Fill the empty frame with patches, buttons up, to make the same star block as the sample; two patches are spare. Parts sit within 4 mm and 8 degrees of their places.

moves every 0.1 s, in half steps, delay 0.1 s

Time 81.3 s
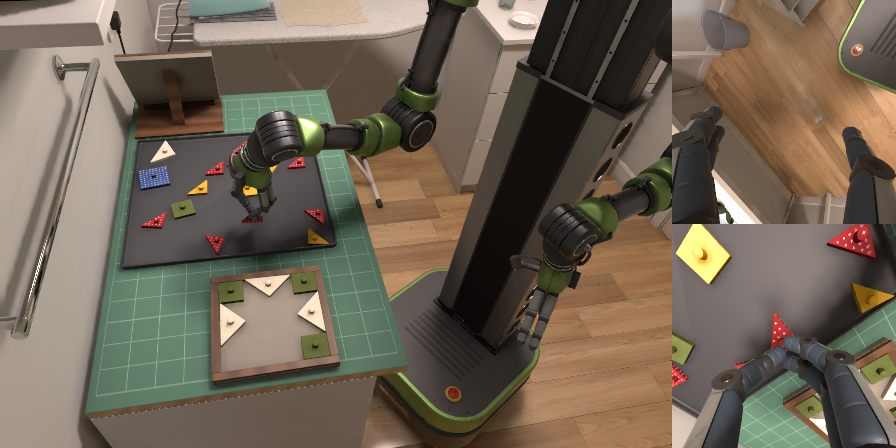C546 R465699439500600500592500460000t500494645i512507647m488503646e545667485 L608714387488590458555542573126t500575645i512426647m488426647e680650440

R565500352
R565504356
R560510371
R552516388
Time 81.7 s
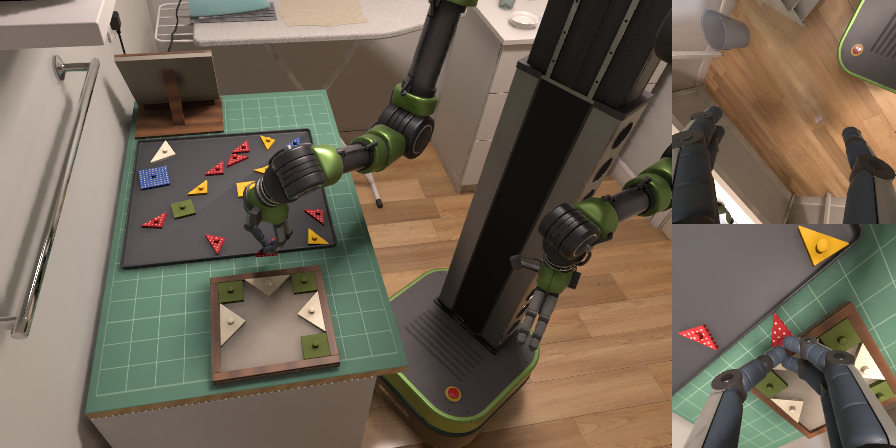C546 R475700416500600501592501461000t500494645i512507647m488503646e543665475 L608714387488590458555541573126t500575645i512426647m488426647e680650440

R541520412
R531518433
R521514455
R513508474
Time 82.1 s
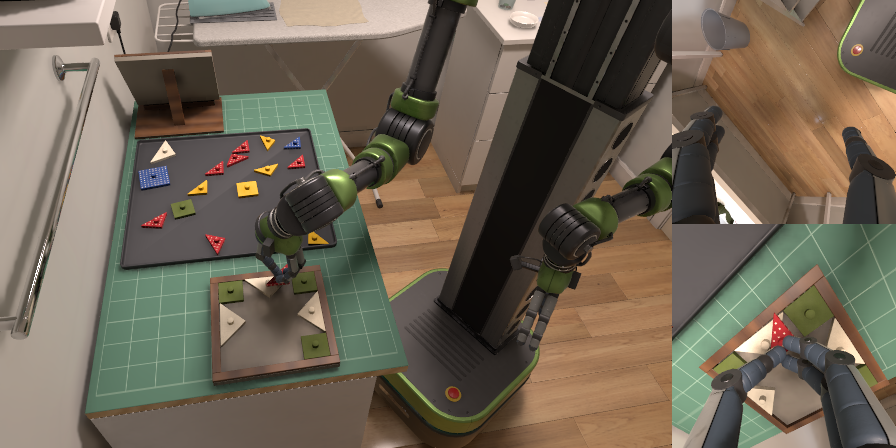C546 R480703403500600501592500461000t500494645i512507647m488503646e542663468 L608714387488590458555541573126t500575645i512426647m488426647e680650440

hold
R503502496
hold
hold
hold
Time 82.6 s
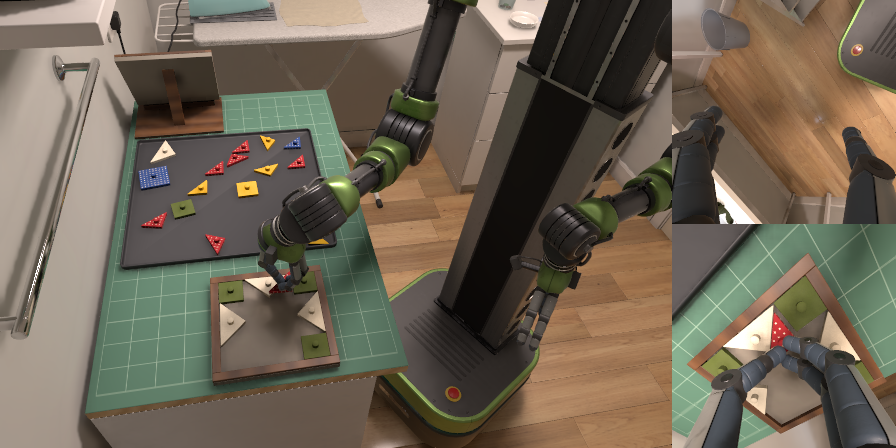C546 R481704402500600500592500461000t500494645i512507647m488503646e542663467 L608714387488590458555541573126t500575645i512426647m488426647e680650440

R502508502
R503516505
R503522505
R503522505
R503518507
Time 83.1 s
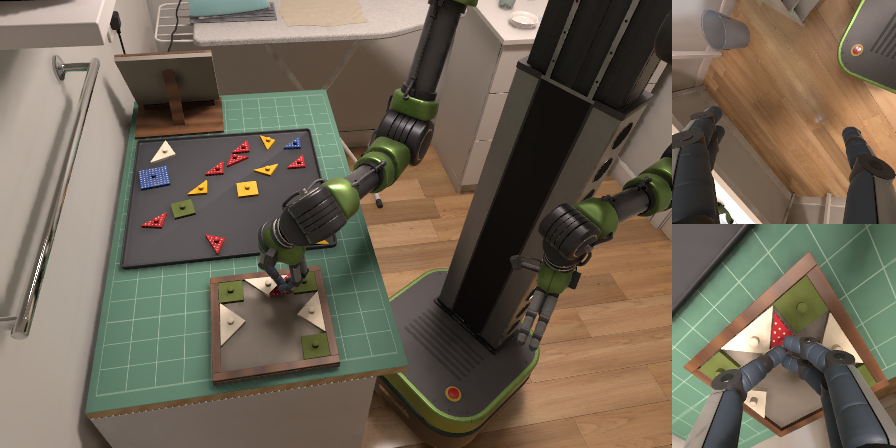C546 R481706402500600500592500461000t500494645i512507647m488503646e542663468 L608714387488590458555541573126t500575645i512426647m488426647e680650440

R504514511
R504510511
R502508509
Rt500500499i500498499m500501500
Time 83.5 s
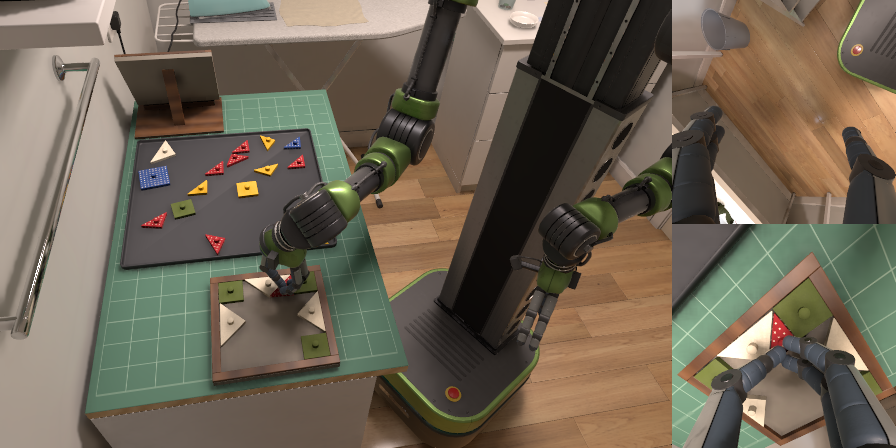C546 R482709403500600500592500461000t500494645i512507647m488503646e543663469 L608714387488590458555541573126t500575645i512426647m488426647e680650440

Rt500496500i500502500m500506501
Rt500493501i500505500m500509501
Rt500493501i500506500
hold
